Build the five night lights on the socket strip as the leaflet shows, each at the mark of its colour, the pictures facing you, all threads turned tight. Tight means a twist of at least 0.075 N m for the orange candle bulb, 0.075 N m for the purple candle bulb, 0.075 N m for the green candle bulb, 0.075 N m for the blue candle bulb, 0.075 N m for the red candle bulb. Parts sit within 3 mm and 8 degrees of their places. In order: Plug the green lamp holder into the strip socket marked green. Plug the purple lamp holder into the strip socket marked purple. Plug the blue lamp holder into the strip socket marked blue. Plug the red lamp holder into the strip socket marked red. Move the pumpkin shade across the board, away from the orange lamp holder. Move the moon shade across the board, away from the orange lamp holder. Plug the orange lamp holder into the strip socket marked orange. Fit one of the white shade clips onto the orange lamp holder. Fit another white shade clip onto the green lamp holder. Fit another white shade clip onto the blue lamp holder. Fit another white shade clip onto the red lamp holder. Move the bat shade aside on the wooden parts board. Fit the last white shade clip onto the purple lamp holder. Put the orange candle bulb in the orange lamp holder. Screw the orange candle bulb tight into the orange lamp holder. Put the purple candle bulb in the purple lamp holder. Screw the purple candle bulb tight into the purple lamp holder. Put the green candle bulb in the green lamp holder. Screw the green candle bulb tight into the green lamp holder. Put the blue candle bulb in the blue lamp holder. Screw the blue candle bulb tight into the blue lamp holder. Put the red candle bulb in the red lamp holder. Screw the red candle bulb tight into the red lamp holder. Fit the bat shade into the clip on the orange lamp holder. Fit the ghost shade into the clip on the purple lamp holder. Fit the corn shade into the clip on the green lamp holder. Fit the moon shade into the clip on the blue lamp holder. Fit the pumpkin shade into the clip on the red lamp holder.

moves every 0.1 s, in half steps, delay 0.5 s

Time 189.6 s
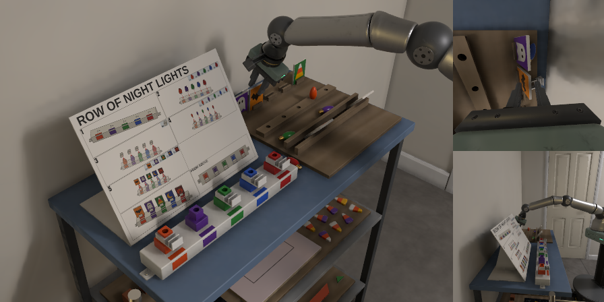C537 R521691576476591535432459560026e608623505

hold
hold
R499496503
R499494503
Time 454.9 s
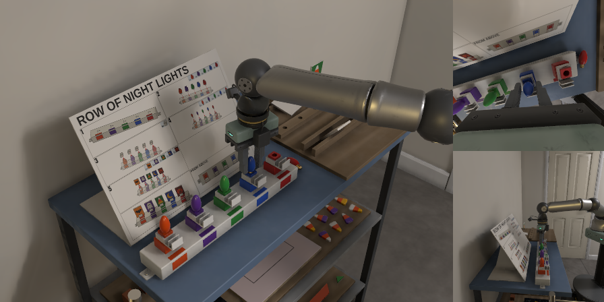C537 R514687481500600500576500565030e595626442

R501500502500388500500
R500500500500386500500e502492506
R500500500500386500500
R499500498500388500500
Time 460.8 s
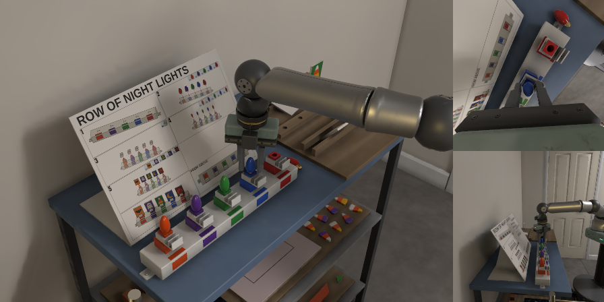C537 R513688481500600500600500494030e594629441

R500500500500388500500e501494504
R500500500500388500500
R499502498500386500500
R500500500500386500500
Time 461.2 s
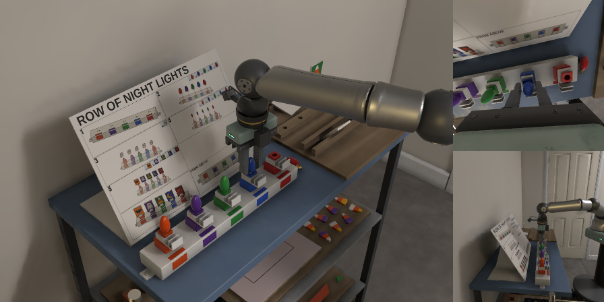C537 R513688481500600500569500572030e595626442

R500500500500388500500e505494502
R500498500500388500500
R500500500500388500500
R501498502501388502500
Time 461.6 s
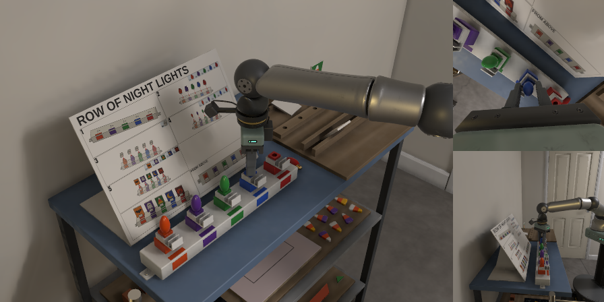C537 R513688481500600500489500599030e595624444

R500500500501386502500e503488503
R499500498500388500500
R500502500500392500500
R500500500500400500500
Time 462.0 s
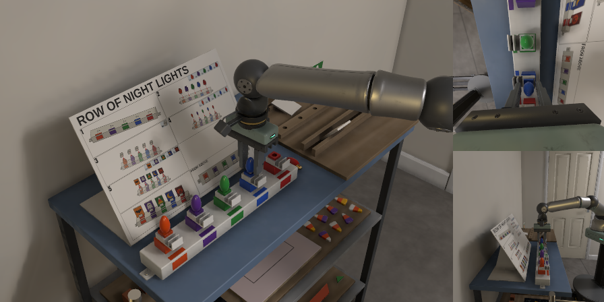C537 R513688481501600500424501565030e596622446

R500500500500426500500e502496506
R500500500500452500486
R500500500500476500500
hold
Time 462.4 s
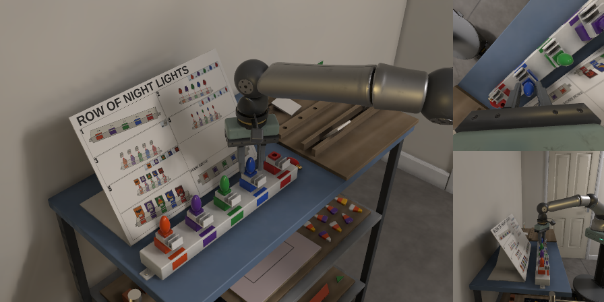C537 R513688481500600500403500474030e597619447

R500498500500500500500
R500498500500500500495
hold
hold
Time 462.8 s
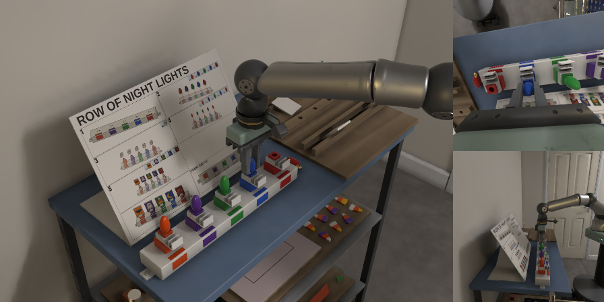C537 R513688481500600500426500432021e597618449

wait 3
R500496500
hold
hold
R500496500500516500500
R501496502500538500500
R501496502500566500500
R501496502500590500500e498510488
R500496500500604500500
R500496500502610499500
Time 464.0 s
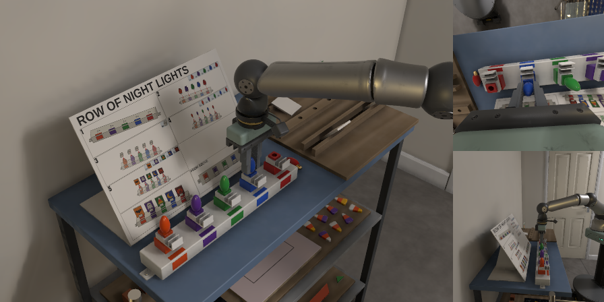C537 R513688481500600500427500431020e597617449

R500496500502612499500
R500496500500612500500e497514486
R501496502500612500500
R500496500502614499500
